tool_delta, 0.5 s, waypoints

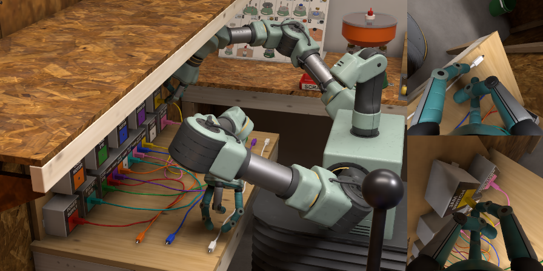R -120 713 1815, -51 85 15, 82 53 -23, 15, tips 0 28 102, 8 5 143, -7 5 143. L 21 804 1243, -18 81 -56, -25 -59 -77, 29, tips 0 -28 102, 17 -10 146, -17 -10 146. Base. Camera 846, 0 42 91, 100 1 0

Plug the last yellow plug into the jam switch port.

R501502499500500500485t500500500i492498496m509497495 L501501500500500499501t500500500i500500500m500500500 B500500500
